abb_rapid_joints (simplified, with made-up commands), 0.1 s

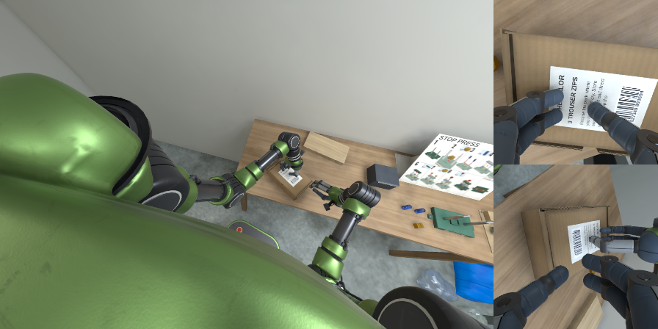R joints 6 -5 110 8 -103 -74, 462 -143 149, 24 70 -67, 22 63 74, 14, tips 0 -16 145, 12 15 147, -12 15 147. L joints -19 16 78 38 -93 92, 517 6 85, 1 4 -100, -33 -94 -4, 25, tips 0 21 145, 12 -21 147, -12 -21 146. Torso joints 735. Base. Camera 88 29 919, 38 21 -90, 48 -88 0
T_ROB_R: MoveAbsJ [5.6,-5.5,110.4,8.0,-103.0,-74.5], v10, fine, tool0;
T_ROB_R: g_MoveTo 14.0;
T_ROB_R: Set_thumb [0.0,-16.1,145.5];
T_ROB_R: Set_index [11.5,15.1,146.9];
T_ROB_R: Set_middle [-11.5,14.9,146.8];
T_ROB_L: MoveAbsJ [-19.0,15.7,78.3,37.6,-93.3,92.2], v10, fine, tool0;
T_ROB_L: g_MoveTo 25.1;
T_ROB_L: Set_thumb [0.0,21.1,145.2];
T_ROB_L: Set_index [11.5,-21.2,146.9];
T_ROB_L: Set_middle [-11.5,-20.9,146.5];
Set_torso [734.9];
Set_base [0.0,0.0,0.0];

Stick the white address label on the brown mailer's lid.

T_ROB_R: MoveAbsJ [5.6,-5.4,110.3,8.0,-102.9,-74.5], v10, fine, tool0;
T_ROB_R: g_MoveTo 13.8;
T_ROB_R: Set_thumb [0.0,-16.8,145.3];
T_ROB_R: Set_index [11.5,14.9,146.9];
T_ROB_R: Set_middle [-11.5,14.7,146.8];
T_ROB_L: MoveAbsJ [-20.9,15.6,77.4,37.6,-91.2,93.0], v150, fine, tool0;
T_ROB_L: g_MoveTo 25.6;
T_ROB_L: Set_thumb [0.0,22.4,145.2];
T_ROB_L: Set_index [11.5,-20.7,146.2];
T_ROB_L: Set_middle [-11.5,-20.6,146.8];
Set_base [-0.2,-0.1,0.0];
